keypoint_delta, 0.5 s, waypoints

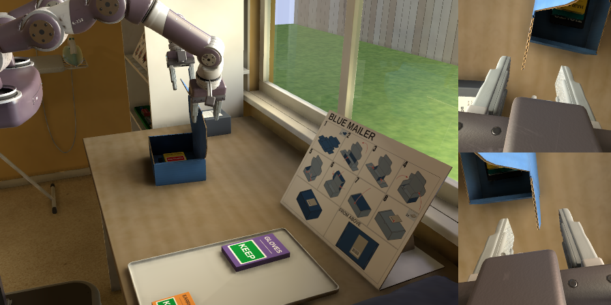R -75 431 1282, -11 91 40, 96 0 28, 55. L -166 429 1615, 13 91 -40, -96 2 -27, 55. Base. Camera 667, 0 39 92, 100 1 0

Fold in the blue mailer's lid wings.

R502501501500501501500501501 L501501500500501499500501499 B500500500
